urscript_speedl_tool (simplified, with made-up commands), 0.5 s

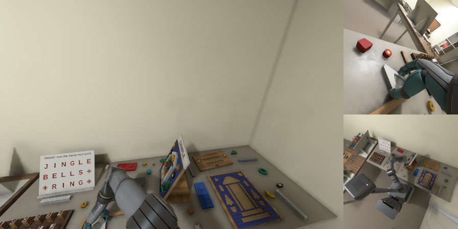R -302 618 261, 0 100 0, -68 0 -73, 42, tips 13 13 105, 20 66 105, 6 68 105. Base. Camera 634, 0 39 92, 100 0 0

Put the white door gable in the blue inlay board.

speedl(in_tool([0.020, 0.014, -0.002, 0.00, 0.00, 0.00]), a=5)
rq_move(122)
set_thumb([0.001, -0.009, 0.001])
set_index([0.001, 0.006, 0.000])
set_middle([0.000, 0.006, 0.001])
set_base([0.000, 0.000, 0.000])
